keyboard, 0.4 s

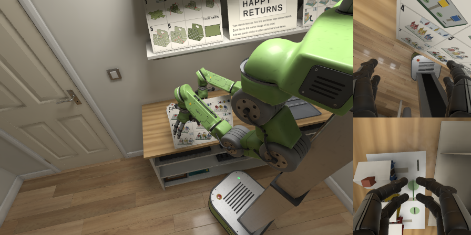R 112 817 893, 0 100 1, 21 1 -98, 14, tips 19 -15 146, 18 15 147, -18 15 146, -18 -15 147. L -10 713 582, 0 100 0, 80 0 60, 126, tips 18 74 147, 18 -74 147, -18 -74 147, -18 74 147. Base. Camera 932, -7 73 68, 100 10 0

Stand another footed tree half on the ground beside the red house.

R> d8 w2
